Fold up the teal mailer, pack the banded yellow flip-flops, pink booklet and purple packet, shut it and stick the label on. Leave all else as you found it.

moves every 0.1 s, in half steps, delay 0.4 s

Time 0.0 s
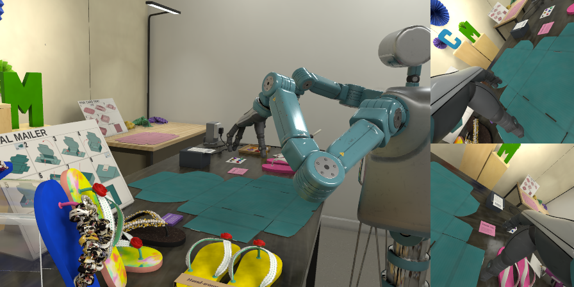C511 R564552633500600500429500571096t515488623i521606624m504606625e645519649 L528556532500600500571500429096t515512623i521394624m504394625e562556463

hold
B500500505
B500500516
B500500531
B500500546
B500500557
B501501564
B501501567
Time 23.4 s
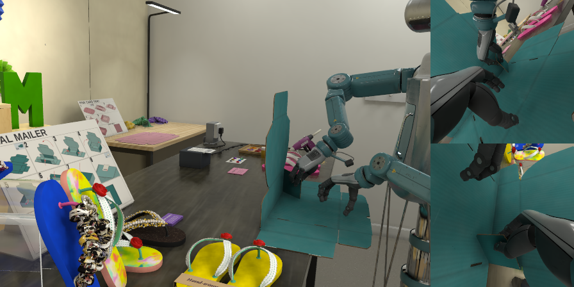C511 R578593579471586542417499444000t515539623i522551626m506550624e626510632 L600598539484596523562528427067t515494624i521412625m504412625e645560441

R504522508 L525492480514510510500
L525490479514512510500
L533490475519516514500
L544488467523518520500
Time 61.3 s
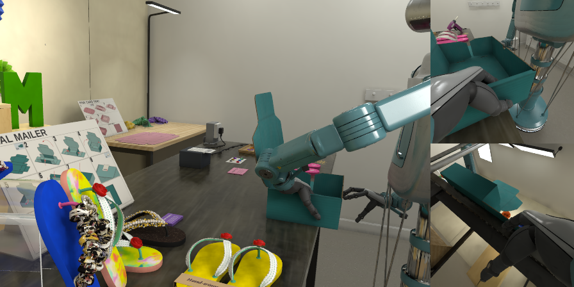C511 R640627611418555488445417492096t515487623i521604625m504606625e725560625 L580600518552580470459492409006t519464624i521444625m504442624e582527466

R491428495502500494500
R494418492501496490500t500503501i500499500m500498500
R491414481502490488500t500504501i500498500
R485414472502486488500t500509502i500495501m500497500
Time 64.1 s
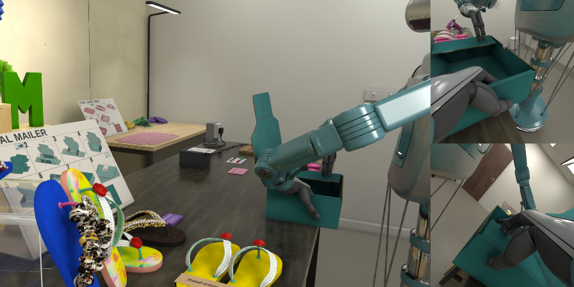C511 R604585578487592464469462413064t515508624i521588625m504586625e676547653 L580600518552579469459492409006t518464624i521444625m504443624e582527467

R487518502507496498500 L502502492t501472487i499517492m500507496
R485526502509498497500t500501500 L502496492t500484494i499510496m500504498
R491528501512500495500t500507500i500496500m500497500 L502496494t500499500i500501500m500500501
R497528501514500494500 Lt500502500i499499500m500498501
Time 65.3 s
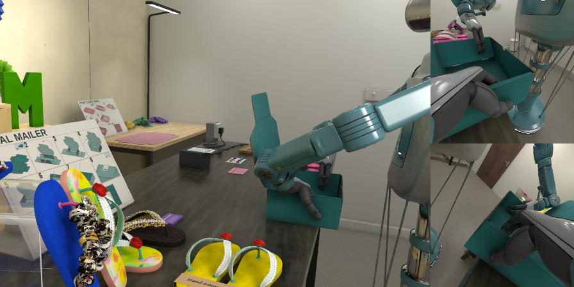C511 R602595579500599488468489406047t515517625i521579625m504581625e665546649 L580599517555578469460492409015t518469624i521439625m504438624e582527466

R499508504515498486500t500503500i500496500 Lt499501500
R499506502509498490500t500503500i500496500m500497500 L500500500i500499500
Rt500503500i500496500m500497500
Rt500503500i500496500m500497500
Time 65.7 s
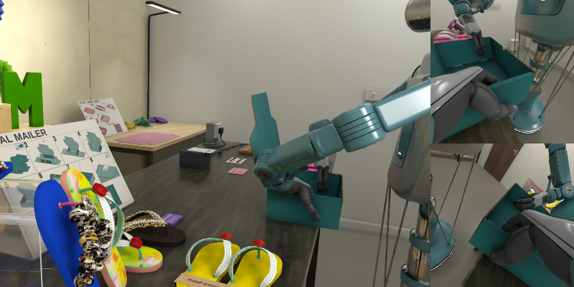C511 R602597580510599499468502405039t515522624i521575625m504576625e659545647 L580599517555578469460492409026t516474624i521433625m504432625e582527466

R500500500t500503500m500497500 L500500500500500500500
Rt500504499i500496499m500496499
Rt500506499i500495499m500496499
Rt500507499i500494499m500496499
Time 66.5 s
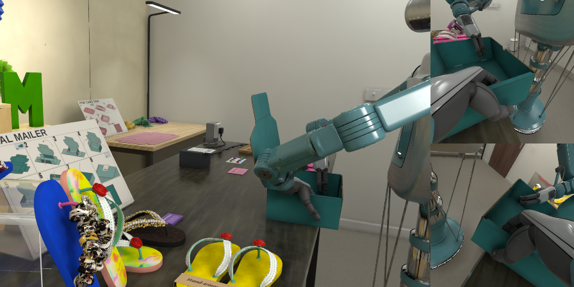C511 R602597581515599503469508405029t516526624i521570625m504571625e657545645 L580599517555578469460492409027t516474624i521432625m504432625e582527466

R497502501502498486500t501510498i499491498m500494499
R497506503499498477500t501512497i499491498
R497506503496500472500t501513497i500490498m500494499
R496504505494500473500t501515496
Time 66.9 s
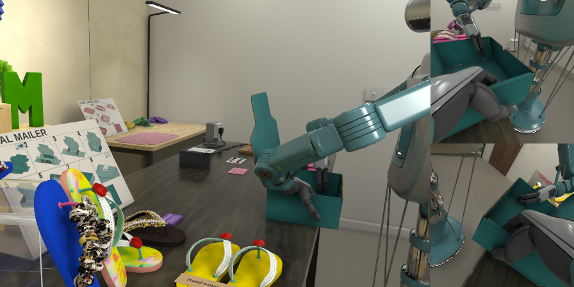C511 R603597581517598506469511406024t515529623i521568625m504569625e656544645 L580598517555578469460492409027t516474624i521432625m504432625e582527466

R498502506489502482500t501516495i500490497m500494498
R500502506484504491500t501517495m500493498
R502500507482506497500t501518494i500489497
R500500506482508497500t501519494i500488497m501491498
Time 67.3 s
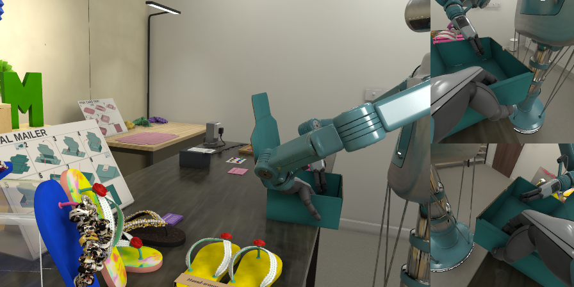C511 R603597581534594503472513405024t516528624i521566625m504569625e651544641 L580598517555578469459492409027t516474624i521432625m504432625e582527466

R500500506482508497500t502519493i499487496
R502500507482506499500t502520493i499485495m501490497
R501500509484506499500
R501500509484508497500t502521493i499484495m500488496
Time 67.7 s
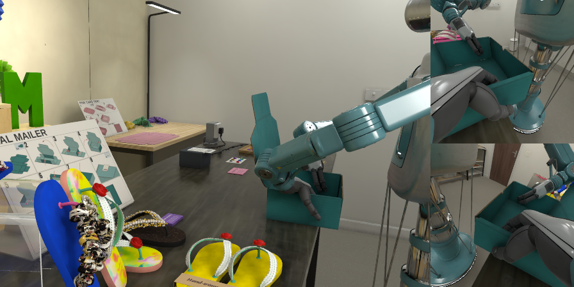C511 R603597582538592489468502405021t516531623i521566625m504568625e653546642 L580598517555578469459492409027t516474624i521432625m504432625e582527466

R502502507482508497500i499483495
R501502509482508499500t502521493i499482494
R501502509482510499500t502521492i500481493m501487495
R500502508482510497500t503522492i500480493m501486495
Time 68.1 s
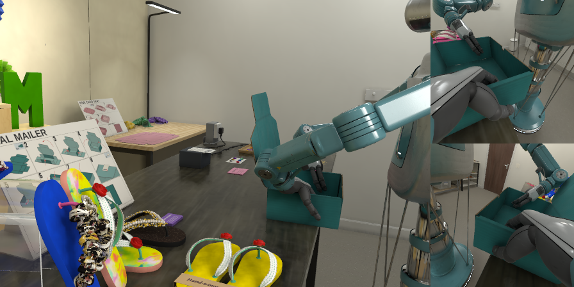C511 R603597583538589476463490407019t516533623i521566625m504568626e657547642 L580598517555578469459492409027t516474624i521432625m504432625e582527466

R501500504488506498500t503521491i499480492
hold
Rt502520491i498482493m500492497
R500500500t503521490
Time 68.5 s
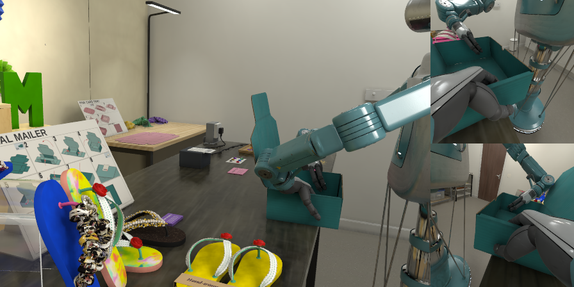C511 R603597584537585462457479412010t516538622i522562625m504564625e660550642 L580598517555578469459492409027t516474624i521432625m504432625e582527466

Rt503523490i500481492m500491497
Rt504525488i500479491m500490496
hold
R500500500503498497500 Lt500496500i500504500m500505500
R499502497512490489500t501527487
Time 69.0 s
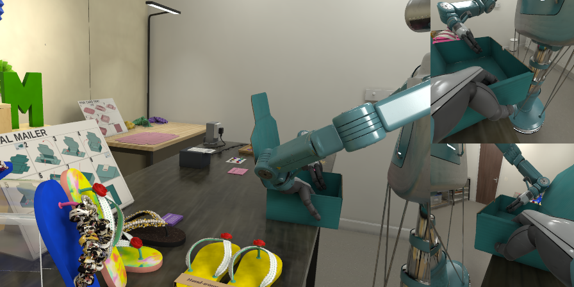C511 R604597584537584460457478413003t515540621i520558624m504559624e661550642 L580598517555578469459492409027t516474624i521432625m504432625e582527466

R497504497518484483500 L501502498m500505500
R497506495522482482500 Lt500497501i500504501m500505500
R499508496523480480500i492480490 Li500504500m500505500
R501512496524478478500 Lt499497500i500505500m500505500
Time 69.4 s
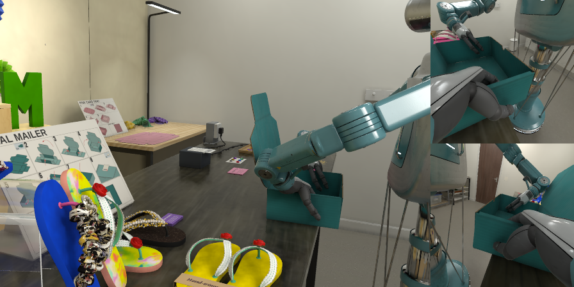C511 R603597584541584465458483411003t518540622i528557625m504558624e658549641 L581598517554578469459492409021t516472624i521435625m504436625e582527466

R499512497519484479500 Lt499495500i500506500m500505500
R497518501510492482500 Lt500494500i500505500m500500499
R499522504502498486500t502529485i504481491 Lt500495500
R501524504 Lt500495499i500500499m500499499
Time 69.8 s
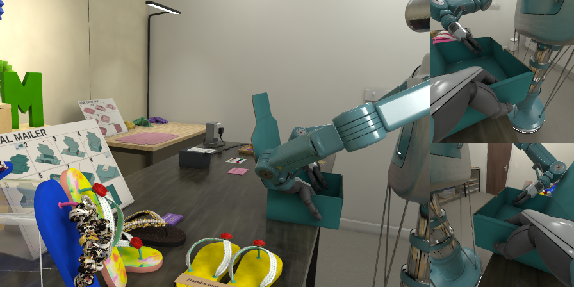C511 R603598584554583484470502405003t517539623i517557624m504558623e648545636 L581599517554578469459492409014t516469625i521439625m504441626e582527465

R501526504 Lt500494498i500506498m500503499
Lt502481493i499515495m500508498
R500520506 L497502501t504470485i498523490m501512495
R502508507 Lt505465481i498525487m501512494
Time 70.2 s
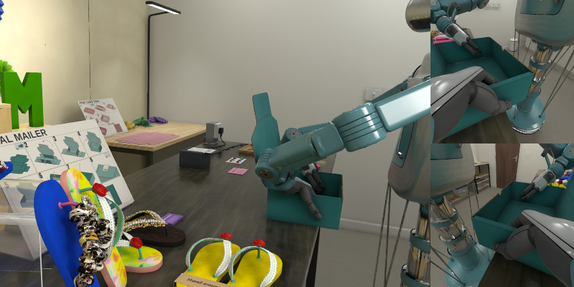C511 R603598584561578489474507404003t517538623i516556623m504557622e643544632 L581598517555578469460492409008t515464625i521442626m504441625e582527466

R503500505 Li497525487
hold
R501502504 Lt505466482i498525488
Lm500511495
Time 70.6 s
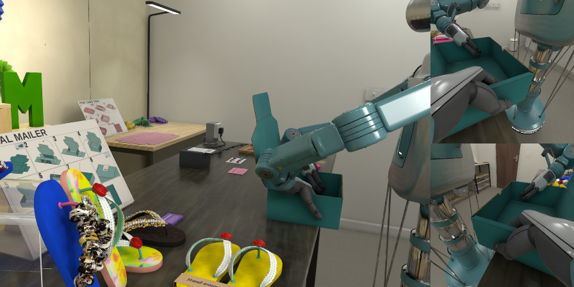C511 R603598584561579489474507404003t518538623i517556623m504557623e643544632 L581599517555578469460492409004t515462624i522444626m505444625e582527466

Rt504529485
hold
hold
R501500504 L500500500
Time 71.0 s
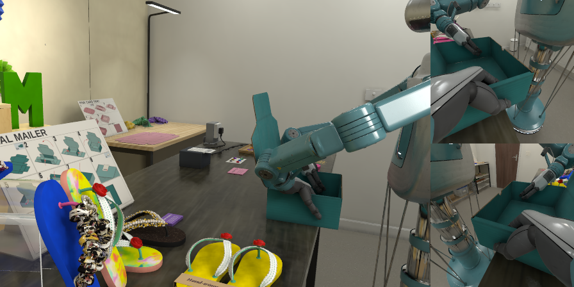C511 R603598584562578489473508404003t516539623i517557624m504557623e643544632 L581599517555578469460492409003t515462624i521444626m505443625e582527465

R506500514 L503498509
R512500529 L507498525
R522502551499502497500 L514500548498502499500
R527502567499504497500e532492545 L520500565
R527502563 L519500560500502500500
R519502546501502498500 L514500544
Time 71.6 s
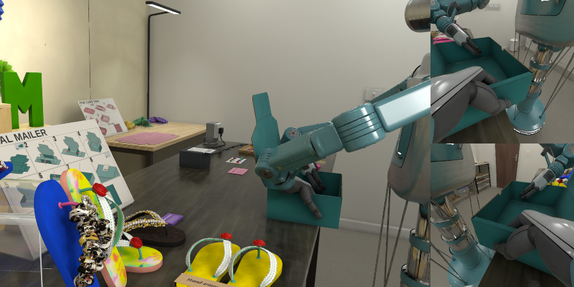C511 R604597586562578489473508404003t516539623i517557624m504557623e644544634 L581598520555578469459492409003t515462624i521444626m505443625e582527467

R511502524 L506502523500502500500
hold
L500500500
hold
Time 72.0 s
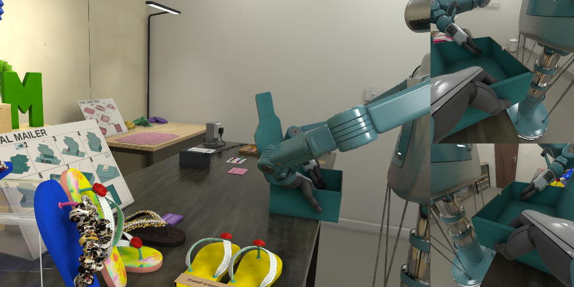C511 R609597598562578488472507404003t517539623i517557624m504557623e650543642 L585598532555577468458492410003t515462624i521444626m505443625e581529474

hold
B503501500
B513505499
B528511498
Lm500512493 B540516497
B546519496
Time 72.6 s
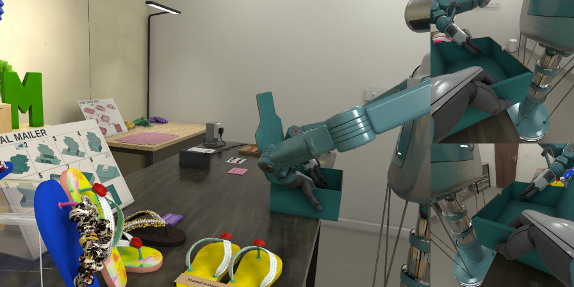C511 R609597599562578488472507404003t517539623i517557624m504557623e650543642 L585598533554578468457492410003t515462624i521444626m505443625e581529475

B546519496
B540516497
B529511498
B514505499
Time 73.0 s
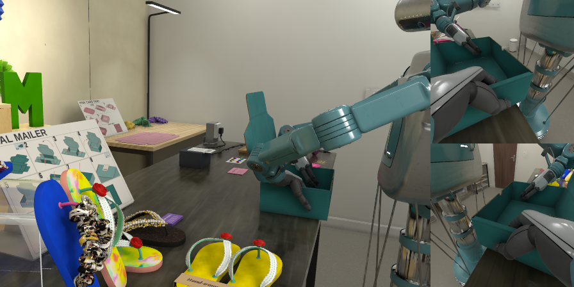C511 R592598599562578487471507405003t517539623i517557624m504557623e634543642 L568598533554577467457492410003t515462624i521444626m504444624e563529476

hold
hold
hold
L496502499
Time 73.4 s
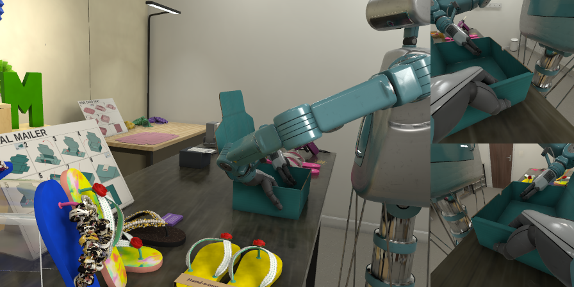C511 R577598599562577487470507405003t517539623i517557624m504557623e620543642 L552598534554577467456492411003t515462624i521444626m504444624e548529476

hold
hold
R500500500500500500500t504526488i503482492 L500500500t504470485i499523489m500511495
R500500500t502513495i502492497m500496498 L500500500t502485495i499511496m500505498
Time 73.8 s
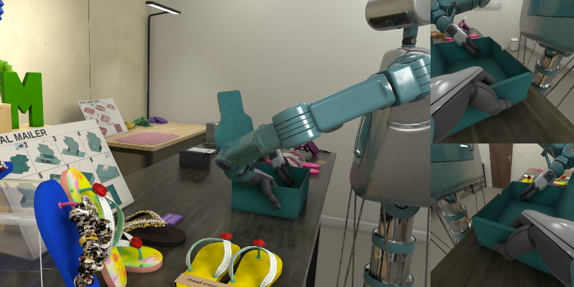C511 R579598599562578487470507405003t517539623i517557624m504557623e621543642 L554598533554577467456492410003t515462624i521444626m504444624e549529476

Rt500499500i500501500m500501500 Lt501500500i501500500m501500500
Lt501501500i501499500m501499500
Rt500499500i499501500m500502500 Lt500501500i500498500m500498500
Rt500499500i499502500m500502500 Lt500501499i500498499m500498499
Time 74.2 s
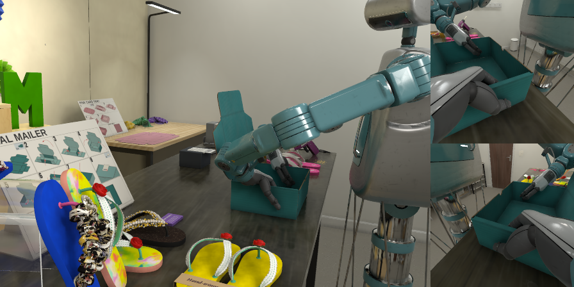C511 R579598599561578487471507405004t517538623i517557624m504557623e621543642 L554598533554577467456492411004t514462624i520444626m503443625e549529476

Rt500497500i499503500m500504500 Lt500503500i500497500m500496500
Rt499486500i501512500m500510501 Lt500510499i500490499m500490500
Rt499482501i501517501m500513502 Lt500514500i500485499m500485500
Rt499481501i503518501m501514502 Lt500517500i500483499m500483500
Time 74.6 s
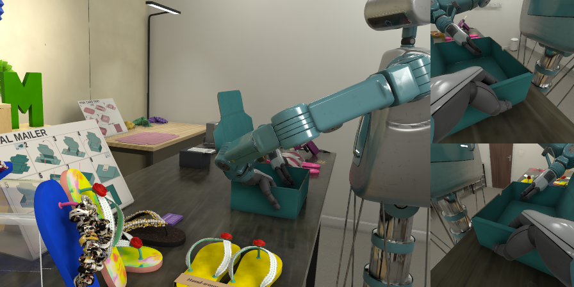C511 R579597599562578487471507405009t517536623i516560624m503560623e621543642 L554598533554578467456492411009t515465624i521440626m504441624e549529476

Ri502511501m501511501 Lt500518501i500483501m500482501
Ri504504500 Lt500514501i500488501
Lm500494500
Ri502500500
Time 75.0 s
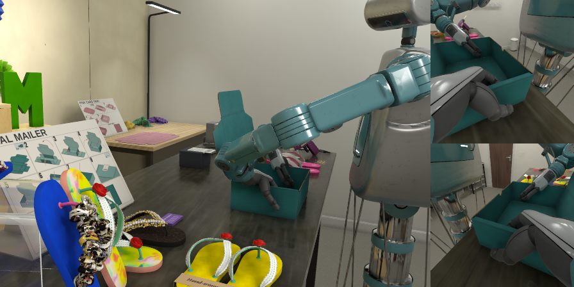C511 R579597599562578487471508405040t516519624i517576625m504573625e621543642 L554598533554577467456492411036t515478624i521426625m504426625e549529476

Rm500501500
hold
L500500500
hold
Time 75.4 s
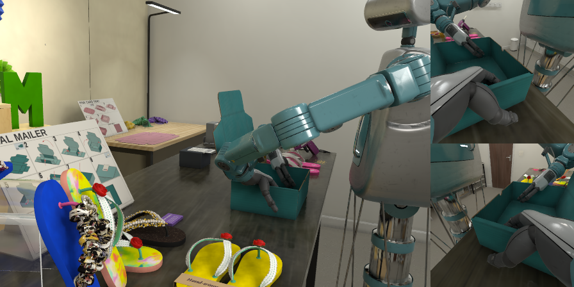C511 R579597599562578487471507405052t515513624i521580625m504580625e621543642 L554598533554577467456492411062t515492625i521415626m504415625e549529476

R500498500 L500498500
R500488500504498501500 L500488500499500504500
R501472498509496505500 L502472501497502510500
R501450498515494513500 L502450501499504518500
R501430496521492521500 L504430501498504527500
R504418499520496525500 L503418499503500530500
R505418504515502528500 L503416497508498530500e496434444
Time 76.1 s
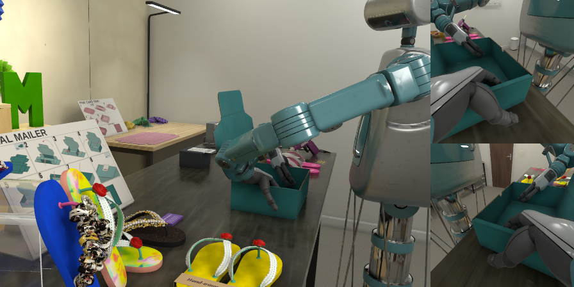C511 R579595599561579490472510405052t515513624i521580625m504580625e621542643 L554596533551579465456490411062t515492625i521415626m504415625e548527474

R504436520510512522500 L493432487507488525500
R502462540507524513500 L482458476505476516500
R501482552504534508500 L473480466503468509500
R499488556505536506500 L468490463500464506500
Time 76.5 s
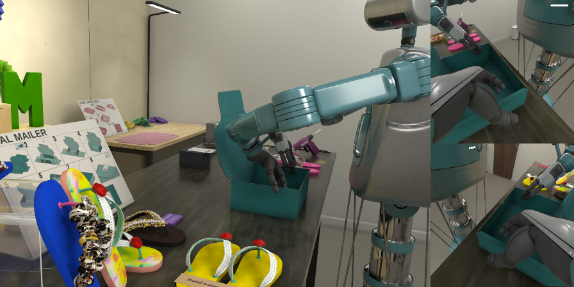C511 R579579600546589503471518406052t515513624i521580625m504580625e625535652 L554580533533588467458482411062t515492625i521415626m504415625e546514464

R501490559505536504500 L468492463501464504500
R503492559503538503500 L468492463501464504500
R503492559503538505500 L468494461500462506500
R501492559503536505500 L468492461500462506500
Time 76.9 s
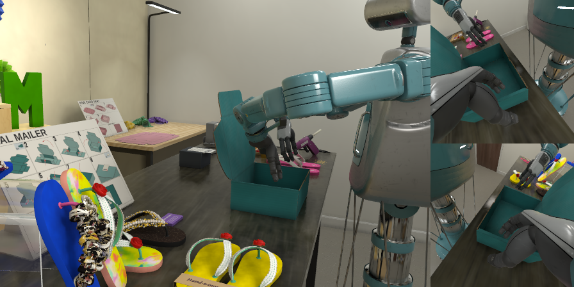C511 R579573611538592498448520417052t515513624i521580625m504580625e635530659 L548574526530592476484481403062t515492625i521415626m504415625e550509451

R501490559505536506500 L468492461500462506500
R501492559505538504500 L468492463500464506500
R492496558505536504500 L468492463500464506500
R478504558506534506500t500501500i500499500m500499500 L470492461500462506500
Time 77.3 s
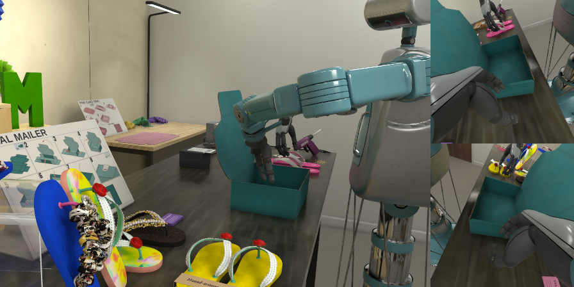C511 R579571623533594490426519435052t515513624i521580625m504580625e646526664 L541572519532594486512481402062t515492625i521415626m504415625e556507440

R456516560508532509500t500505500i500495500m500495500e499494502 L470496455500462506500
R436528560512528510500 L470500449500464506500
R423532560514526509500t500505500i500495500m500495500 L469506432497468510500
R419534559514526509500t500504500i500495500m500495500 L471514411496470511500
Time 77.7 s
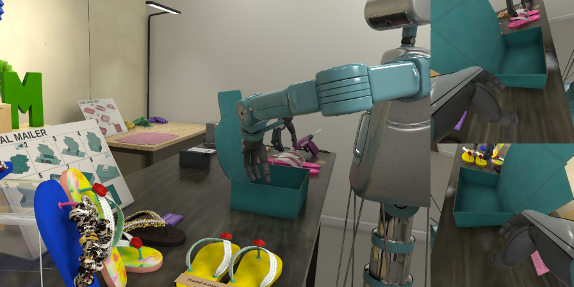C511 R577571634527595486413518455052t515513624i521580625m504580625e654523667 L535570512531595494535482408062t515492625i521415626m504415625e562505432

R419534559514526510500t500504500 L473518399496472513500
R419534559515526511500i500498500m500499500 L475520398496472513500
R419536559515528511500t500499500m500499500 L473518397496472513500
R419536559515528511500t500502500i500499500m500499500 L473520397496472513500
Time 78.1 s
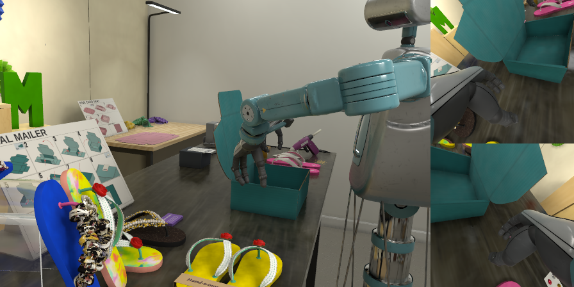C511 R561577647519598489404516475040t515519624i521574625m504574625e646525665 L528572498525597500558485420062t515492625i521415626m504415625e572503423

R433530548512522508500t500509498i500494499m500496499 L473520397495472515500
R447522536510516507500t500501500i500501500m500501500 L473520397498472514500
R468514522507510504500i500502500m500501500 L473520397496472513500
Ri500503501e489502495 L473520399496472513500e531500489
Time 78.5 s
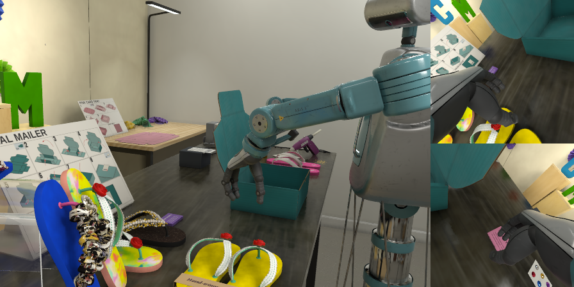C511 R544585660511599496401510496036t515520624i521572625m504572625e634529659 L522576476515599501575489434062t515492625i521415626m504415625e584501415

L476516415496476513500
L482512436497482510500
L491508462498488506500
L496504484
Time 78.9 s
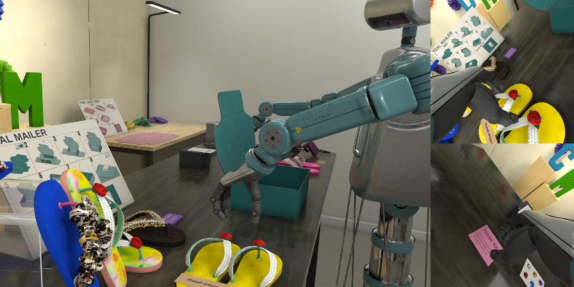C511 R537588666508600499400508505035t515522624i521572625m504572625e628530656 L515581451504600501589497454062t515492625i521415626m504415625e592499412

hold
hold
hold
hold
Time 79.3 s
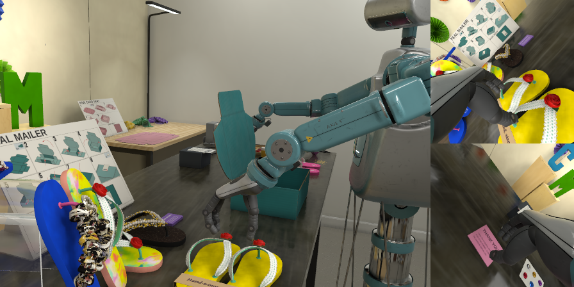C511 R537588666507600500400508505035t515522624i521572626m504572625e628530656 L513582445500600500592500460062t515492625i521415626m504415625e594499411

hold
R502500501 L502500501
hold
L503498499
hold
L500500500
hold
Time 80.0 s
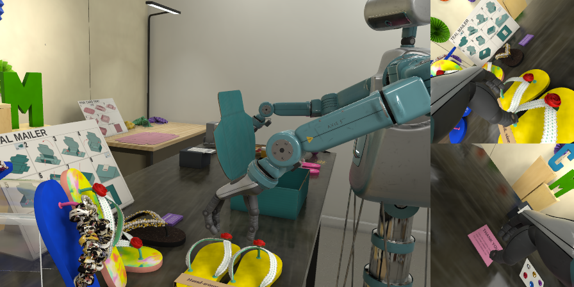C511 R537588666507600500400508505035t515522624i521572626m504572625e628530656 L513582445500600500592500460062t515492625i521415626m504415625e594499411

L502512501
L504526499
L503542499500498500500
L503554499
L503556499
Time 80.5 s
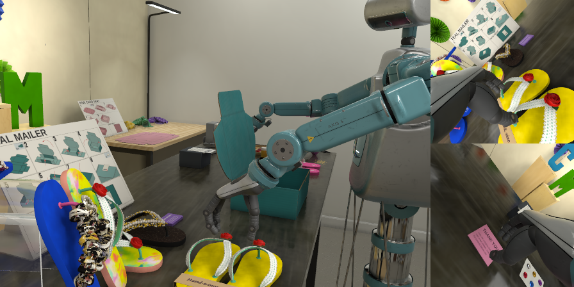C511 R537588666508600500400508505035t515522624i521572626m504572625e628530656 L513582445500600500592500460062t515492625i521415626m504415625e594499411

L500552500
L500542500
L500530500
L501516498
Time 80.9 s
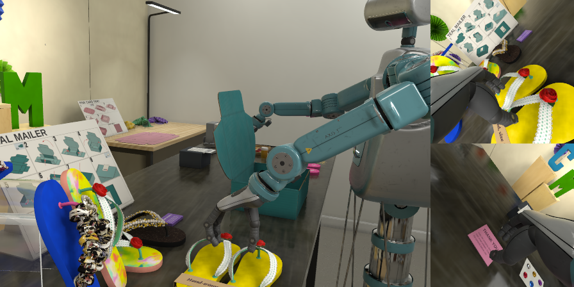C511 R537588666508600500400508505035t515522624i521572626m504572625e628530656 L514592444500600500592500461062t515492625i521415626m504415625e589501413

hold
L500500500
Lt501501499m500501500
Lt501497499i500504499m500505500
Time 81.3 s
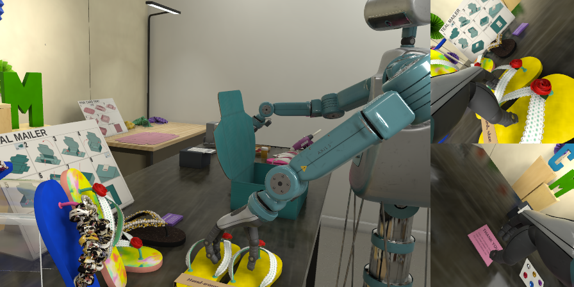C511 R537588666508600500400508505035t515522624i521572626m504572625e628530656 L514600444500600500592500461062t515492625i521415626m504415625e586503415

hold
Lt500495500i500505500m500505500
Lt500495500i500505500m500505500
Lt500495500i500505500m500505500
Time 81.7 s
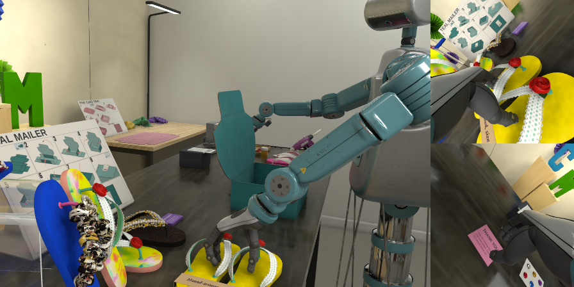C511 R537588666507600500400507505035t515522624i521572626m504572625e628530656 L514600444500600500592500461061t515492624i521416626m504416625e586503415

Lt500496500i500505500m500505500
Lt500496500i500505500m500505500
Lt500496500i500504500m500505500
Lt500496500i500504500m500505500
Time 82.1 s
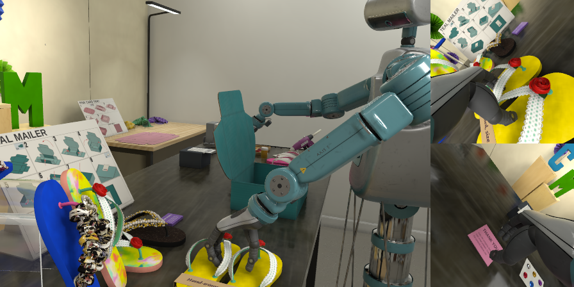C511 R537588666507600500400508505035t515522624i521572626m504572625e628530656 L514600444500600500592500461050t515487624i521421625m504422625e586503415

Lt500496500i500504500m500505500
Lt499496500i500504500m500505500
Lt499496500i500504500m500505500
Lt500496500i500504500m500505500
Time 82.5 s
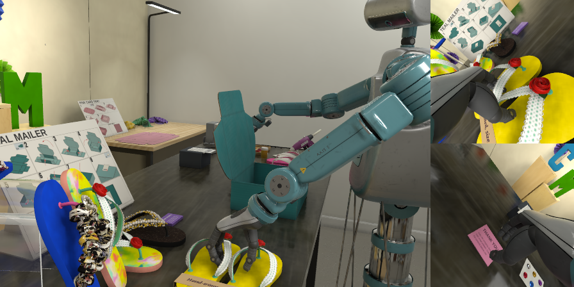C511 R537588666507600500400508505035t515522624i521572626m504572625e628530656 L514600444500600500592500461039t516482624i521427625m504428625e586503415

Lt500496500i500499500m500505500
Lt500496500m500505500
Lt500496500m500505500
Lt500496500m500505500
